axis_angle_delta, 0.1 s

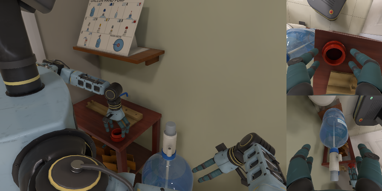R 545 -129 895, -2 54 -84, -100 -3 0, 112, tips 19 -66 131, 19 66 131, -19 66 131, -19 -66 131. L 354 293 870, 0 0 -100, -51 86 0, 77, tips 18 47 131, 19 -47 131, -19 -47 131, -19 46 131. Base. Camera 79 -408 1453, 47 75 -46, 85 -53 -1

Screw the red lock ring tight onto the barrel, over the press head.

right position: 0.0 0.0 0.0; rotation: 0.77 0.64 0.01 0.1
left position: 0.0 -0.1 -2.5; rotation: -0.05 -1.00 -0.02 0.1; gripper: 6.9; thumb: 0.0 -0.4 0.0; index: 0.0 0.5 0.0; middle: 0.0 0.5 0.0; ring: 0.0 -0.6 0.0
